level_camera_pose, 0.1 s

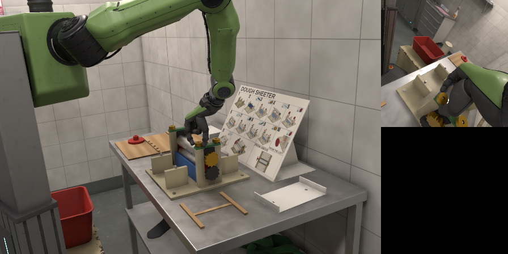R 1 363 1056, 2 100 2, -70 0 71, 15, tips 9 25 125, 22 66 126, 6 44 72, -10 41 64. Base. Camera 533, -2 28 96, 100 6 0
R500591514502600502430500571015t500500500i500500500m500500500r500500500 B500500500

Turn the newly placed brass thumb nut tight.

R500591514502600503428499569019t506498500i495505500m499500501r500499502
